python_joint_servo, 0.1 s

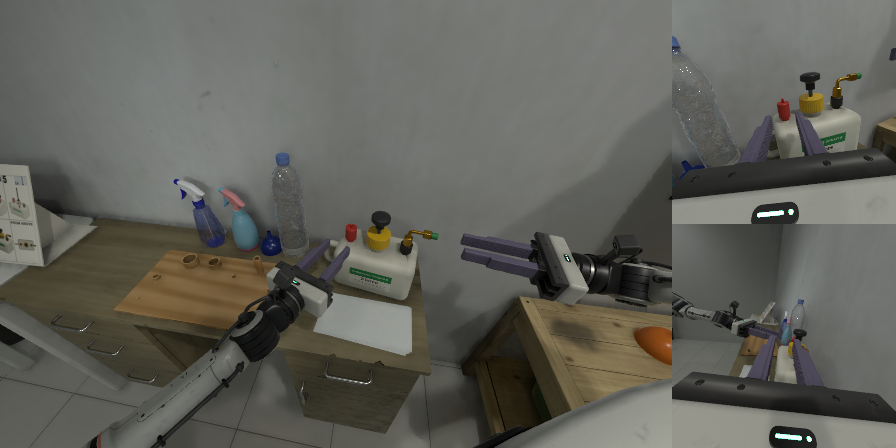R joints 73 104 -115 97 23 65 -137, 380 -396 244, 65 76 0, 76 -65 0, 32. L joints 36 13 -68 90 -19 -17 -123, 538 -174 168, 63 -77 -11, -78 -63 0, 43. Torso joints 365. Base. Head -21 40. Camera 150 -30 594, 72 -27 -64, -35 -94 0
right.servo_j([1.273, 1.810, -2.012, 1.701, 0.394, 1.143, -2.399])
right.gripper.move(0.032)
left.servo_j([0.630, 0.223, -1.187, 1.566, -0.334, -0.288, -2.138])
left.gripper.move(0.043)
torso.move(0.365)
base.move(0.000, 0.000, 0.000)
head.move(-0.358, 0.699)

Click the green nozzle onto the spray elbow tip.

finish()
